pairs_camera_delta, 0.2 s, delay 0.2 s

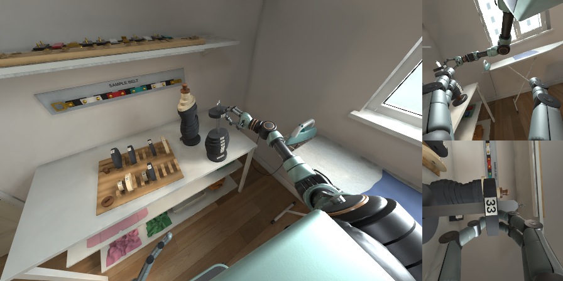R 85 -150 779, -79 -43 43, 3 -73 -68, 16, tips 0 -17 145, 12 15 147, -12 16 146. L -79 320 354, 82 -42 37, 54 80 -27, 126, tips 0 75 145, 12 -74 147, -12 -74 147. Base. Head -26 43. Camera 784, 0 -73 -68

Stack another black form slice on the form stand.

R: position x=+0 y=+57 z=+53 grip=-15 thumb thumb_x=+0 thumb_y=+28 thumb_z=-14 index index_x=+0 index_y=-23 index_z=-11 middle middle_x=+0 middle_y=-21 middle_z=-9 | L: position x=+0 y=+0 z=+0 | base forward=+0 left=+0 turn_left=+0.0
